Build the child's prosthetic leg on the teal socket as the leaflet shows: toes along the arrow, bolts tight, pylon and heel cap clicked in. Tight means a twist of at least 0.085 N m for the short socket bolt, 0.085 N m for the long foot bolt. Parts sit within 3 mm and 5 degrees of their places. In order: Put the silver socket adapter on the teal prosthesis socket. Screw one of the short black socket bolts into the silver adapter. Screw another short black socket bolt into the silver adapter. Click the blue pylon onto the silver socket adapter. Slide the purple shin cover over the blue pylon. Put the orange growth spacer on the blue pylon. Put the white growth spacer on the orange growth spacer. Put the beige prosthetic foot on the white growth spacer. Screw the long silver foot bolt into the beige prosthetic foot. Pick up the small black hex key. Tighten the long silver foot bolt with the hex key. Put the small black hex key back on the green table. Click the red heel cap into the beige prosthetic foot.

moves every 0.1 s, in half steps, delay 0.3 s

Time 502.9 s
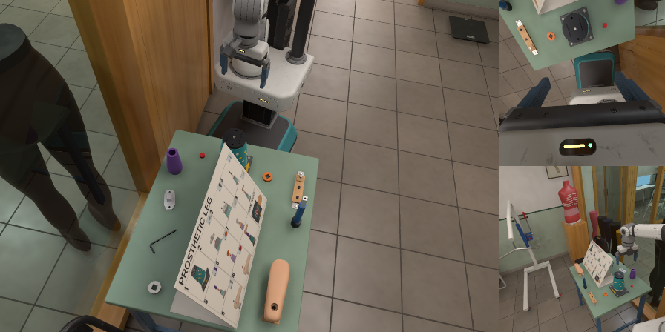C556 R505689449501600500409501542110e515616541

hold
B500500504
B501500515
B501500533
R502500499 B502500552
B502500569
R502500499 B503501584
R502500499 B503501593
B504502601
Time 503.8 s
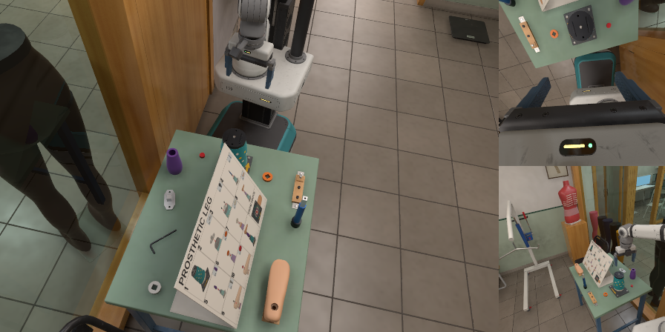C556 R511689448501600500407501537110e516616541

B504502601
B503501597
R499498504 B503503587
B503503575
B500502558
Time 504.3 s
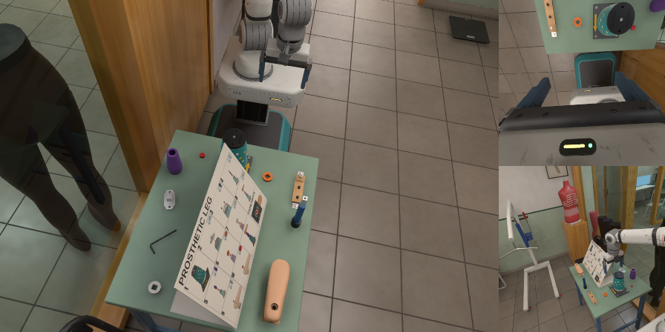C556 R536690447501600500401501515110e519616539

R496498502 B501505537
B505504520
R496500500 B514504511
R496500498 B526504504
B533503495
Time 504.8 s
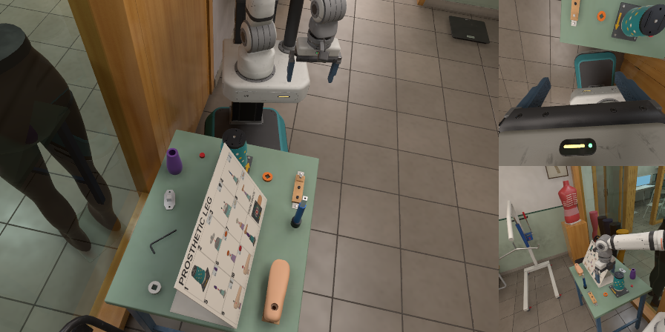C556 R555689450501600500400501497110e522616537

B534502490
B528501490
B517501490
B508501485
B508501473
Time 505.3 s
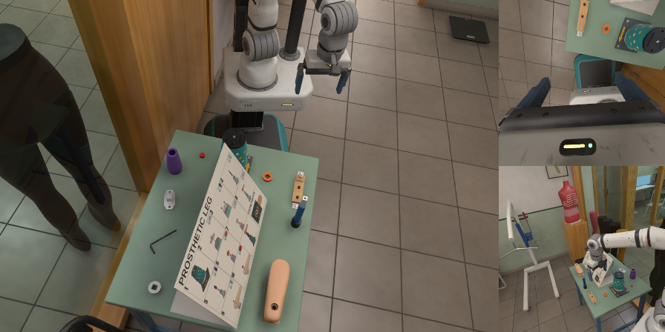C556 R559690438501600500400501493110e524616524

B514500455
R498502496 B520500436
R498500498 B523500419
B524499411
B521498411
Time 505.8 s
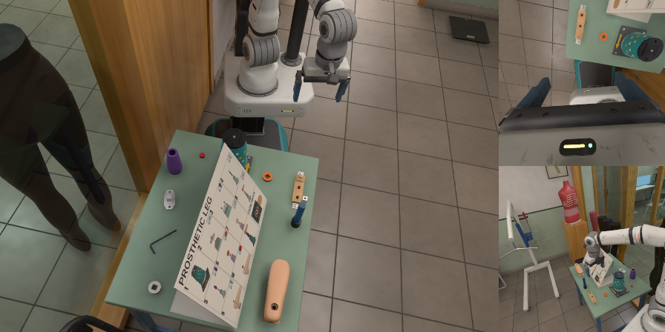C556 R556689430501600500400501497110e523616517

B515498423
B499500501
B489494521
B486492529
hold
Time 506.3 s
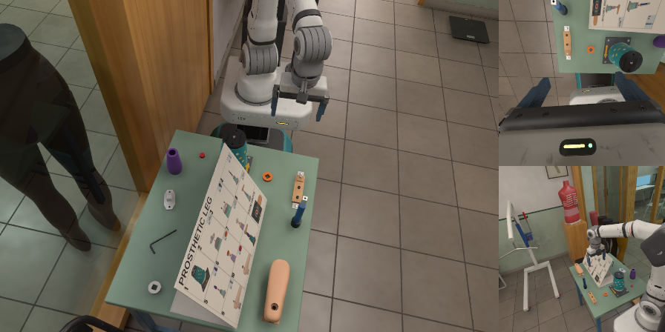C556 R541689415501600500401501512110e522616506

hold
hold
hold
hold
hold
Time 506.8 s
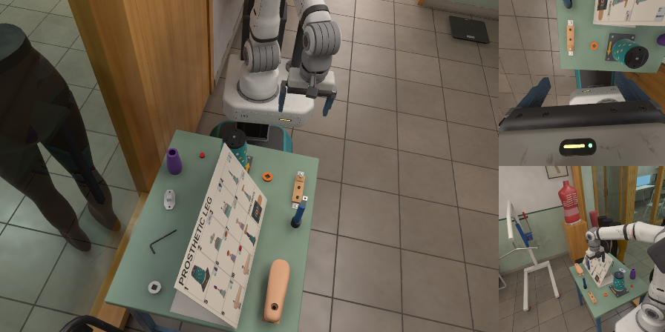C556 R546689419501600500400501508110e524616510

hold
hold
hold
B500500500
hold
hold
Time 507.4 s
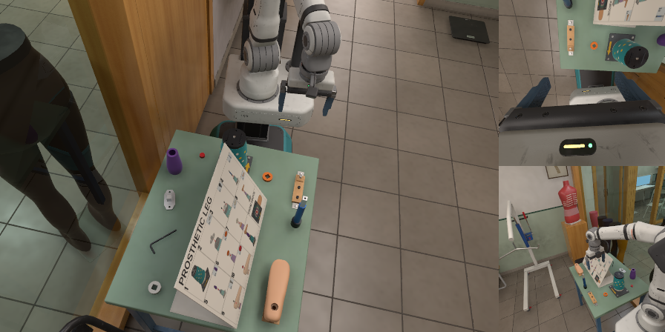C556 R546689420501600500400501508110e524616510

hold
hold
hold
B499500501
B498500505
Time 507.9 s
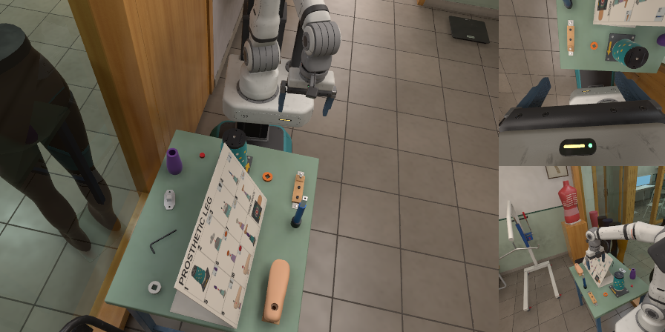C556 R546689420501600500400501508110e524616510

B497500509
B497500511
B500500500
B503500491
B505500475
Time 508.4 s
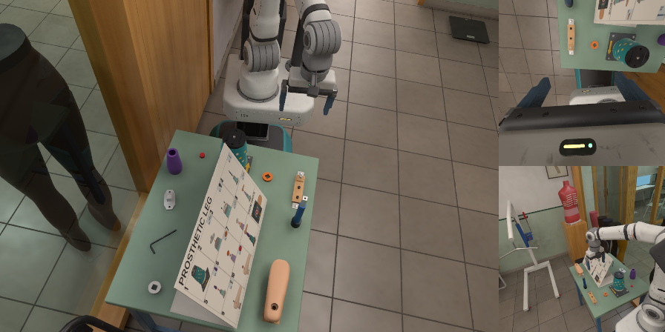C556 R547689421501600500400501507110e524616511

R498500500 B507500457
B509499444
B508499444
B505500457
hold
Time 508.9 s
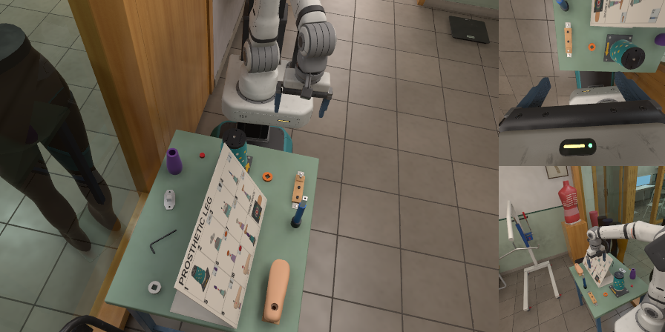C556 R541689417501600500401501512110e523616509

hold
R502500501
hold
hold
hold
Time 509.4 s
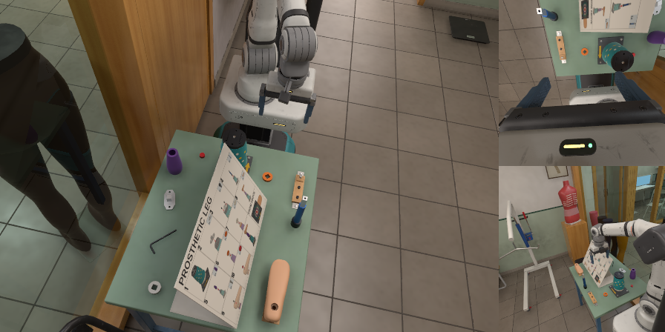C556 R533689414501600500402501520110e521616507

hold
R485500499500502500500 B500500500
R467502500500506500460
R439506496500514500460
R416510494500522500460
R397516490500528500460
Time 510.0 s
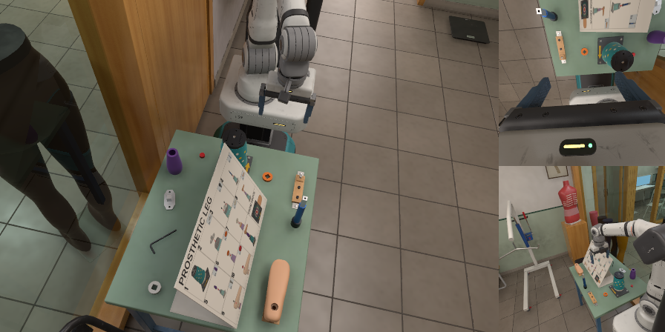C556 R532689414501600500402501520110e521616507

R387520491500534502460
R384528487500536502460
R387536484500536502462
R389544482500536502500
R392550481500538502500
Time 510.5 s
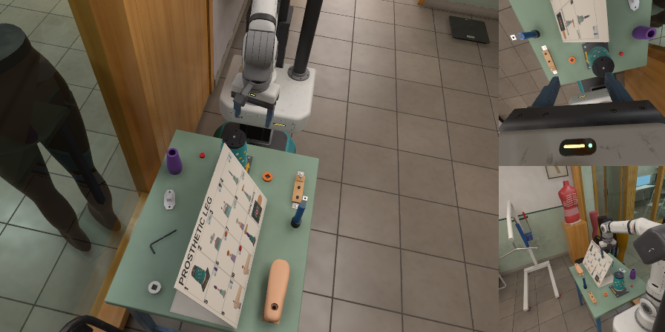C556 R509693412501600500409501541071e520616504

R396558480500538502500
R402566479499536502500
R410574477499536502500
R416582475500538502500
R424590475500538500500
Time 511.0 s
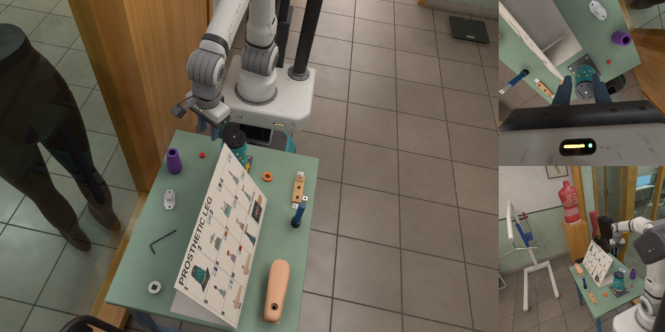C556 R479705408501600500427500569033e513618490

R432596475498536500500
R445602476499536502500
R456608478500538502500
R464614480500536502500
R471614484499534502500
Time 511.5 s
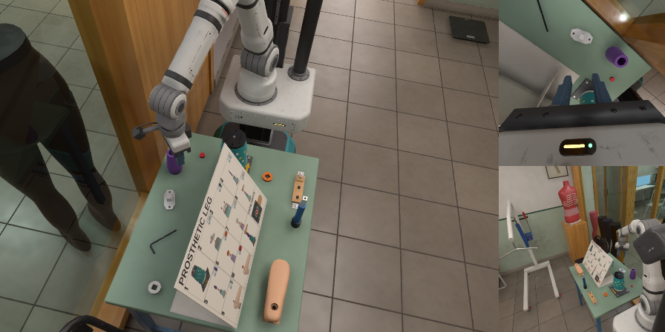C556 R458727402501600500454500589033e500625473

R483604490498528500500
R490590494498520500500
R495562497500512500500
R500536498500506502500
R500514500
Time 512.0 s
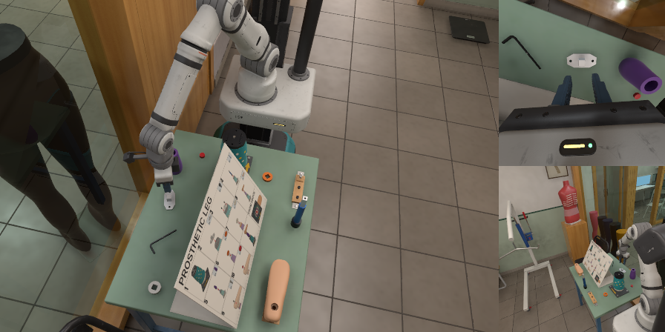C556 R449757398500600500484500599033e488637457

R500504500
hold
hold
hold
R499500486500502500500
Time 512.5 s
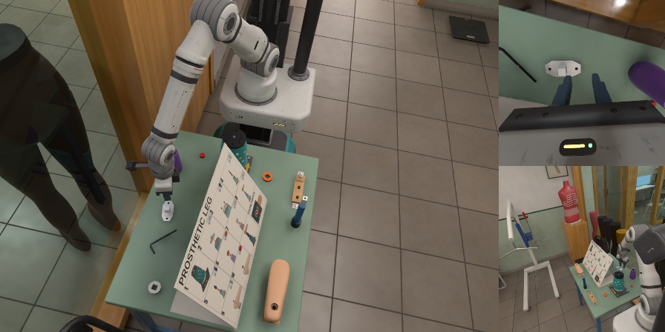C556 R448766397500600500490500600033e485641453

R495502472500506500500
R491506455500510500500
R487510446500512498500
R488512449500510498500
R491510465498506500500
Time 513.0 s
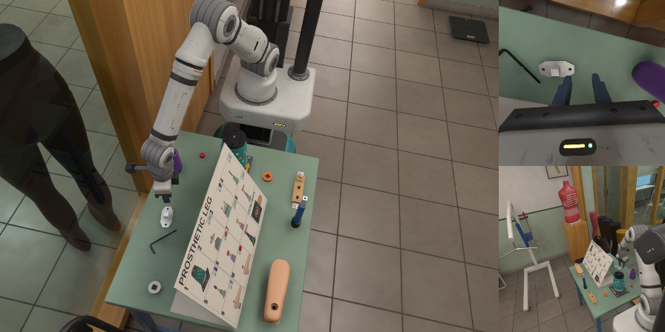C556 R448767394500600500492500600033e485643451

R496504483
hold
R500500500500500500500
R500500500
hold
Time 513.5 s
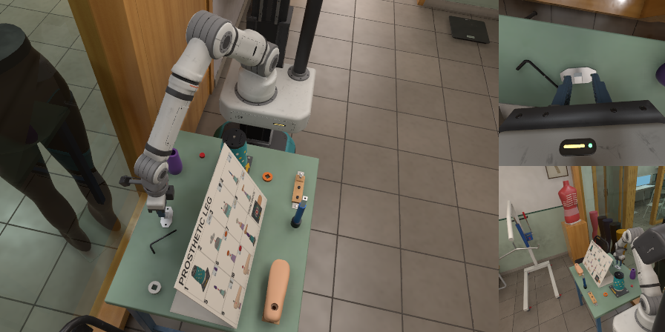C556 R445769384500600500499500600033e483649445

hold
R505506497500502500497
R509516494
R510528491
R510534491
R507530494
R503520497
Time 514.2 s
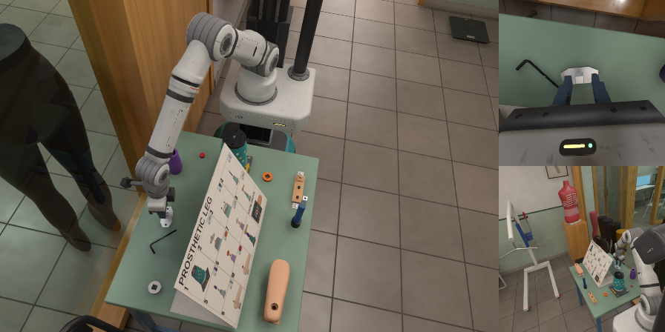C556 R446771383500600500500500600030e483650444

hold
R500502502
R500500502500500500469
hold
hold
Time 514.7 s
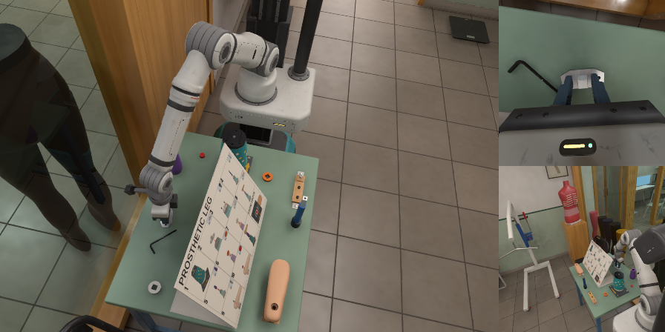C556 R448777382500600500500500600030e482654441

R500498500
hold
hold
hold
hold
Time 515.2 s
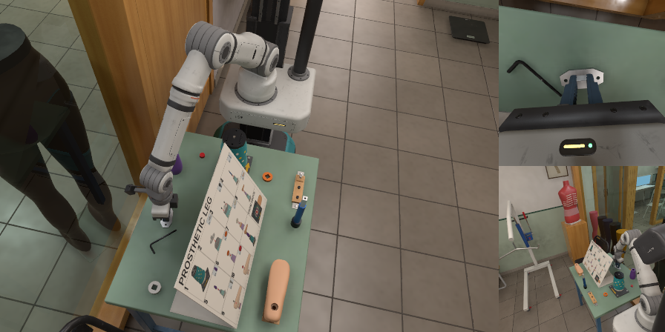C556 R448777382500600500500500600015e482654441

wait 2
R500492500
R500480500
R503452503500502500500
R506426509500504500500
R516402517500504500500
R525392525500506500500
R536390537500508500500
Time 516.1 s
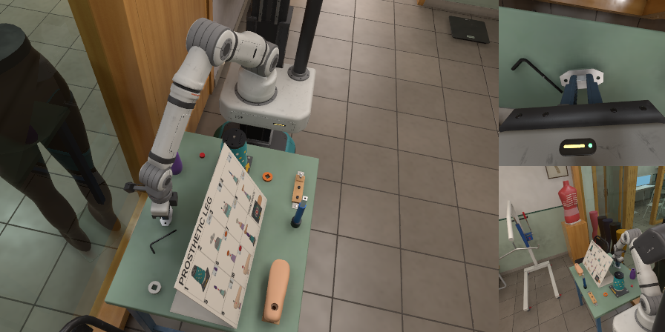C556 R448772382500600500501500600015e483651443

R546394546502508500500
R555404557502508500500
R563414565500508500500
R571422571500508500500
R576430574502508500500
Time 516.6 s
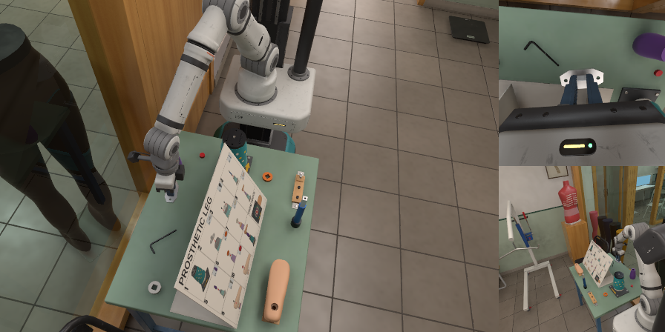C556 R455745390500600500507500600015e494634458

R579440578502508500500
R581448581501508498500
R586456582500510498500
R587466580502508500500
R582480573502506500500
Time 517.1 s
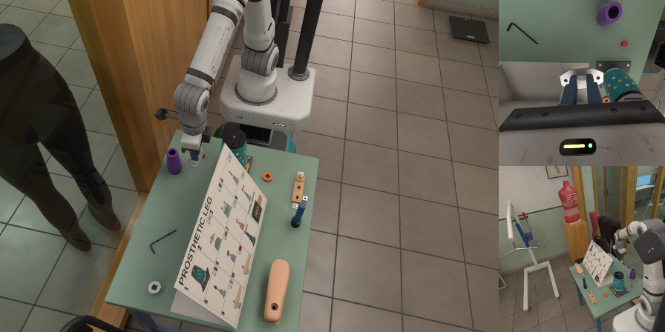C556 R474725408499600500514500599015e509620483

R569490562502506500500
R547500540
R526504521
R510504508500500498500
hold
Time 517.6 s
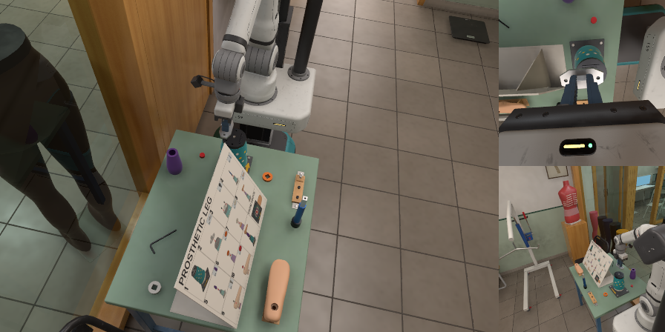C556 R495717428499600500521500598015e521616508

R500500500
hold
hold
hold
hold
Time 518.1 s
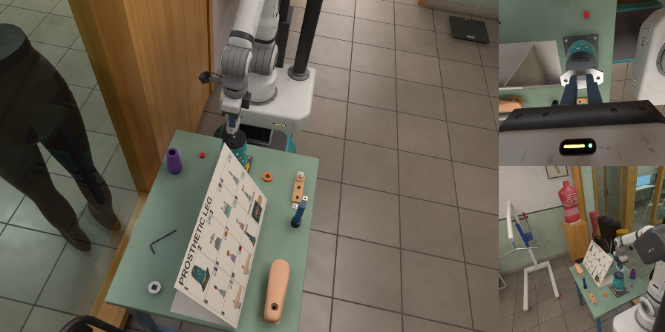C556 R499717431500600500521500598015e522616512

R502508500
R504518499
R506530499
R506540499
R506542499
R504538499
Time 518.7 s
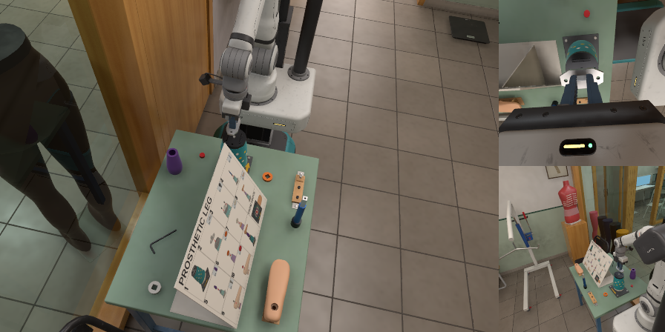C556 R499719431500600500521500598015e521616510

R502528500
R502520500
R500514500
R500510500
R500508500
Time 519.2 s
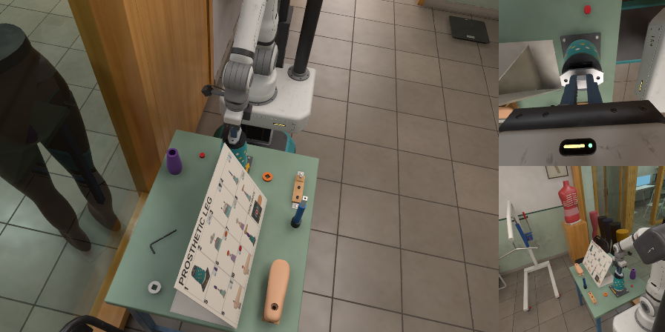C556 R500729430500600500521500598015e520616505

hold
R502502500
hold
hold
hold
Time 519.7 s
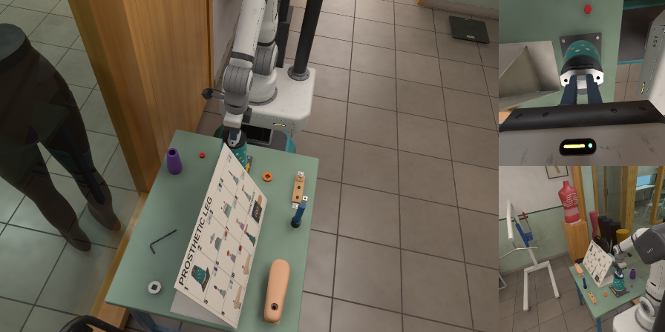C556 R500731430500600500521500598015e519616503

R502500500500500500513
hold
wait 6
R498494500
R500486500
R508474498500496500500
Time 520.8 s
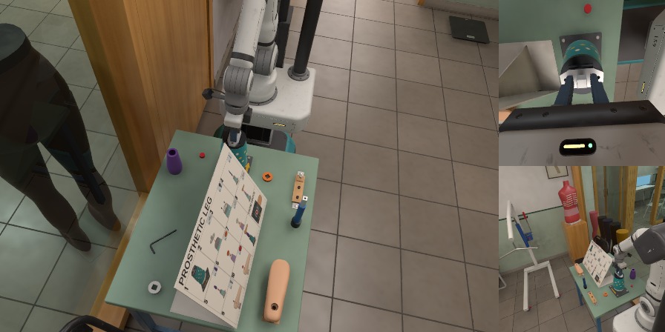C556 R501732430500600500521500598028e519616503

R521466495500490500494
R540468488500478500500
R560476483500464500500
R575494478500452500500
R584510473502446500500
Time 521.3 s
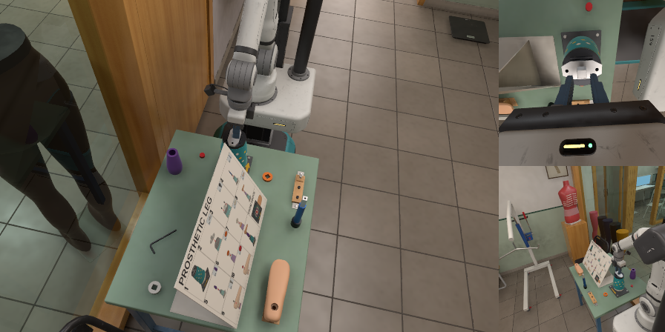C556 R504726430500600500516500599028e520616506

R586526471502442500500
R584536471500442498500
R580546472500442498500
R576552473500442498500
R572560474500442498500
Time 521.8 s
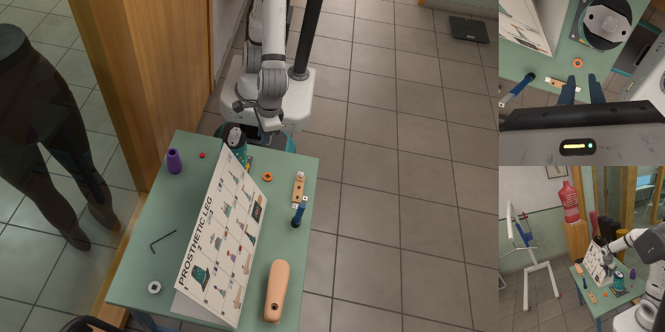C556 R524727423499600500470499595022e521616502

R568564475500442498500
R564570474501440498500
R558574476502440500500
R552576477500442500500
R549578480500446498500
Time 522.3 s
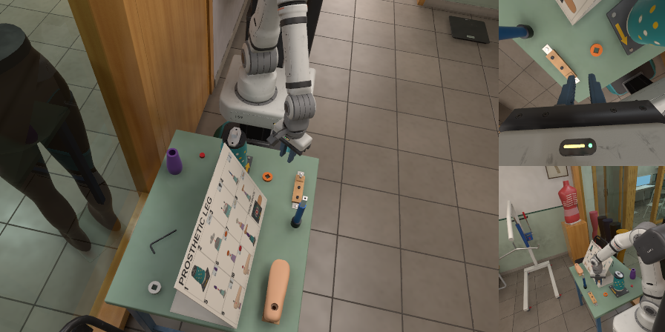C556 R544742417500600500426500567022e527619485

R539574482500454498500
R529566485500464498500
R518548491500478498500
R509528496498490500500
R503512497
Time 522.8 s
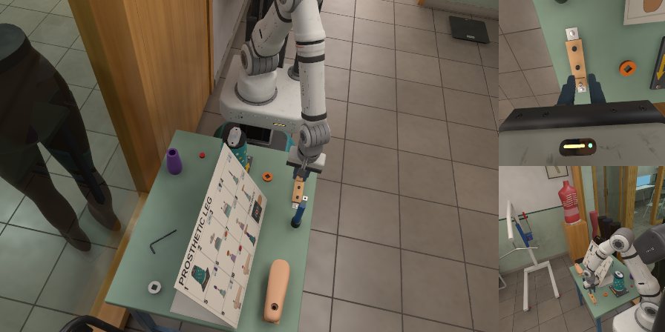C556 R557763411500600501403499524022e537627465

hold
hold
hold
hold
hold
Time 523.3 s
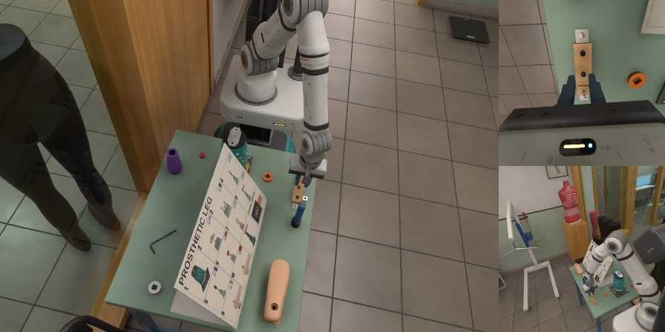C556 R558768410499600500401499517022e540631459

R499506502500500498496
R497514503
R496526501
R497532503
R499526502
R498514500
hold
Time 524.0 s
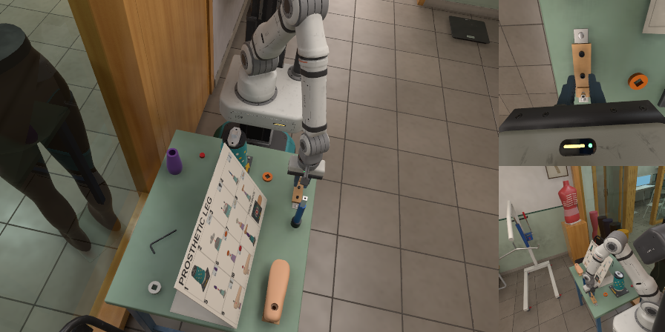C556 R558771410500600499401500517022e541633457

hold
R500498502502500500482
hold
R500500500
hold
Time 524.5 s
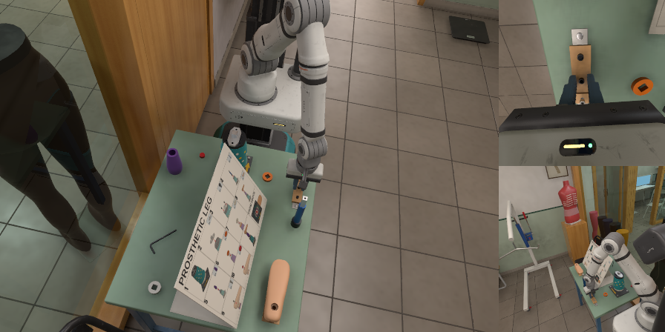C556 R557775411500600499401500517018e542635454

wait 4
R500494500
R498482500
R490460509
R480440517
R466420529
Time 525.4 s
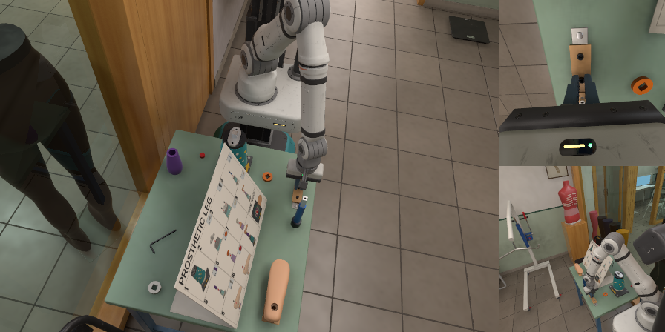C556 R558775411500600500401500517009e541634454

R451408537500502502500
R441404543
R435406547500502502500
R429410546
R425412545500504500500
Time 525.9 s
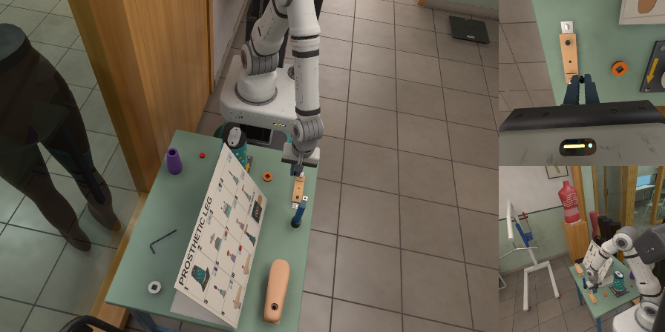C556 R551757416500600500402500517009e533624471

R419418547
R412426546502502501500
R403438542502502501500
R398452537
R402476530500502502500
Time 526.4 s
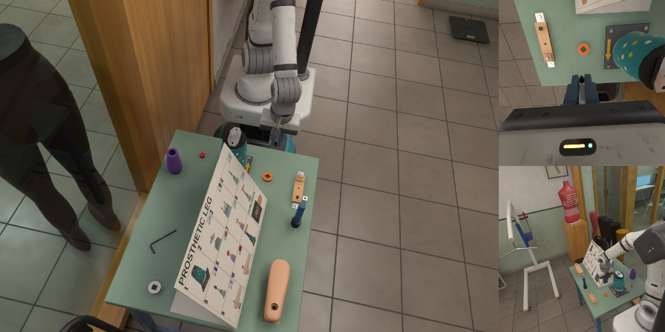C556 R531733428501600499402501520009e522616501

R415496521
R441508510
R466512504
R485508499
hold
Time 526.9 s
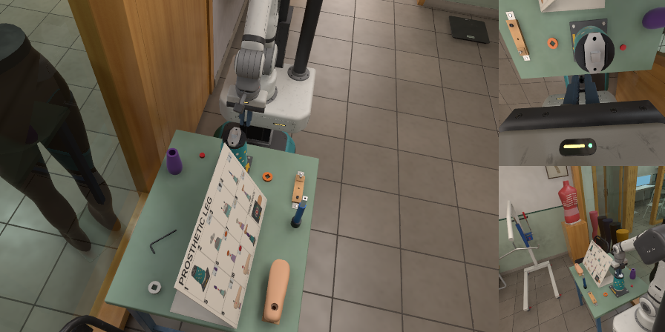C556 R507723437501600499402501521009e522616516

hold
hold
hold
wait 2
R500506500
R500510500
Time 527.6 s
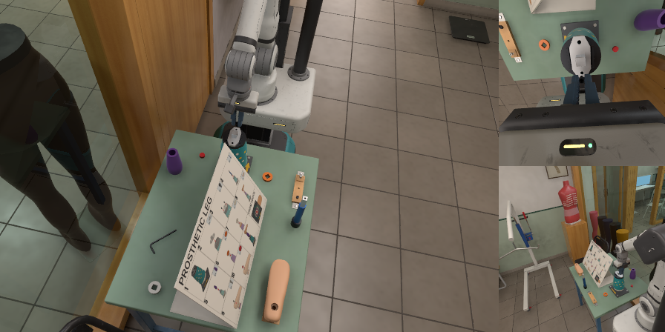C556 R502725437500600500402500521009e522616514

R500516500500502500500
R500520502
R500518502
R500514500
R500510500
R500506500
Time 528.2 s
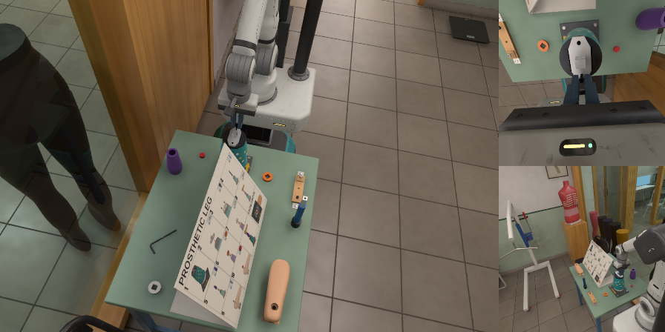C556 R502728437500600500402500522009e522616512

hold
R500500498
hold
hold
R500500498500500500510
